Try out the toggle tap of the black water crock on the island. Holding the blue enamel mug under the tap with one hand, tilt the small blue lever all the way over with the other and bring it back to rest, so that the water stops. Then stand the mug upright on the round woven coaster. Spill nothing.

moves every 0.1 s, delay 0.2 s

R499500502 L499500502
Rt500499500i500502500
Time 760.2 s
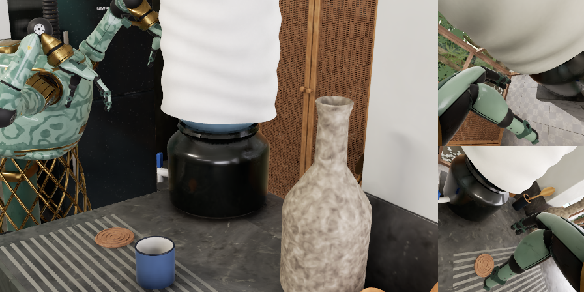C521 R424614615500600500599500486081t513490603i518589604m503590605e375616606 L465606692500600500401500514081t513510603i518411604m503411605e426574749

Rt500493497i500508496m500505498
Rt499487493i500515491m500512493
Rt500483489i500518488m500516490
Rt499486489i500515489m500516489
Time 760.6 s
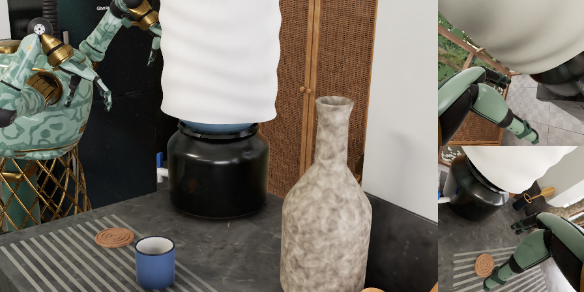C521 R424614615500600500599500486081t512488603i518590604m503591605e375616606 L465606692500600500401500514081t513510603i518411604m503411605e426574749

Rt499491491i500512490m500511491
Ri500508492
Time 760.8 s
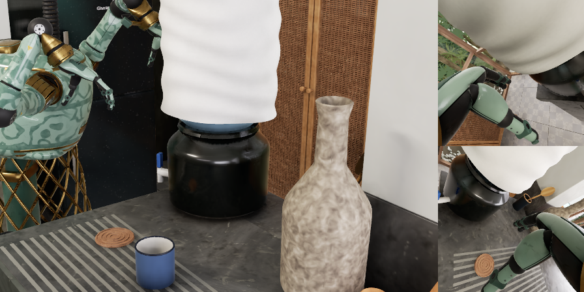C521 R424614615500600500599500486081t512478597i518600599m503600600e375616606 L465606692500600500401500514081t513510603i518411604m503411605e426574749

Rt501498498i500506494
Ri500504495
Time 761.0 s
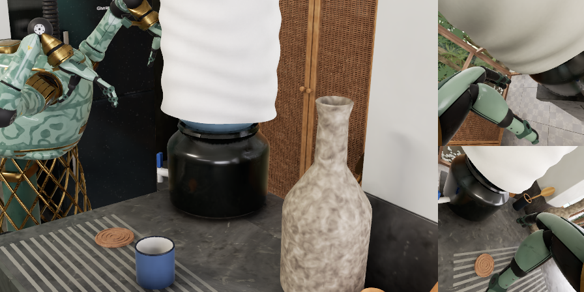C521 R424614615500600500599500486081t512471591i518606595m503609593e375616606 L465606692500600500401500514081t513510603i518411604m503411605e426574749

Ri500503496
Ri501503496
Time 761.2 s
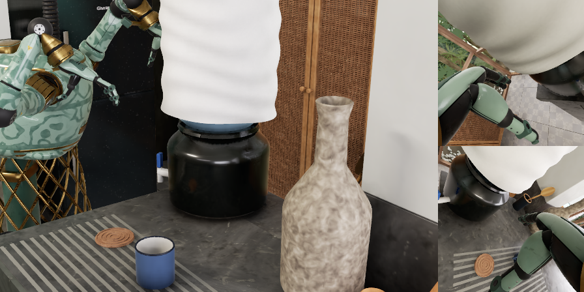C521 R424614615500600500599500486081t512469589i517610592m503611591e375616606 L465606692500600500401500514081t513510603i518411604m503411605e426574749

Ri501503496
Ri501503496
Ri500502496
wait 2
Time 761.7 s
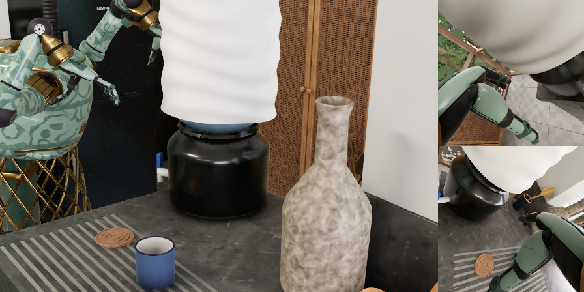C521 R424614615500600500599500486081t513469589i518611592m503611591e375616606 L465606692500600500401500514081t513510603i518411604m503411605e426574749

Ri500499500
R501501498498499499500t500504504i500493505m500495504 L498502501499500500500t500492501i500508501m500508500
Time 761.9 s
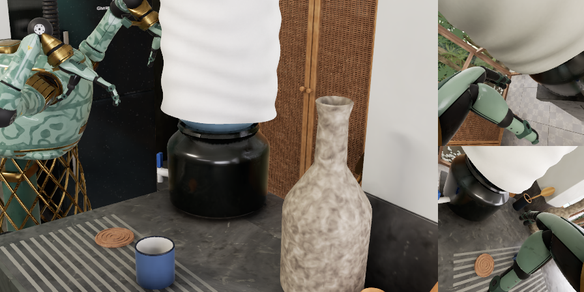C521 R424614615500600500599500486081t513469589i518611589m503611591e375616606 L465606692500600500401500514081t513510603i518411604m503411605e426574749

R505505491495499497500 L497506499498501499500t500488501i500512501m500512500
R509509485493498496500t500504504i500494505m500495504 L497509498497502499500t500488501i500513501m500512500
